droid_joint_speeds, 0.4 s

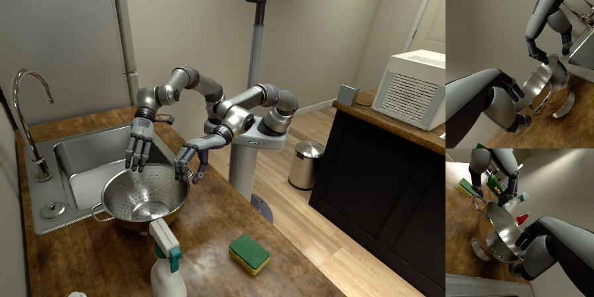R joints -11 58 37 -8 23 -32, 836 -152 1038, 53 -4 -84, 74 51 44, 40, tips 17 22 137, 25 78 138, 5 79 138, -14 79 134. L joints -20 64 35 -12 16 -25, 842 18 1047, 62 -6 -78, -64 55 -54, 40, tips 17 -22 137, 25 -79 138, 5 -79 138, -14 -79 134. Camera 1387 289 1547, -80 -25 -55, -32 94 5

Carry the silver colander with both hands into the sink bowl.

[0.03, 0.07, -0.01, 0.05, -0.06, -0.05, 0.75, 0.000, 0.013, 0.000, -0.002, -0.021, 0.000, 0.000, -0.016, 0.000, 0.004, -0.019, 0.000, 0.02, 0.10, -0.10, 0.08, -0.01, -0.09, 0.75, 0.001, -0.013, 0.000, -0.002, 0.019, 0.000, 0.000, 0.016, 0.000, 0.001, 0.016, 0.000]
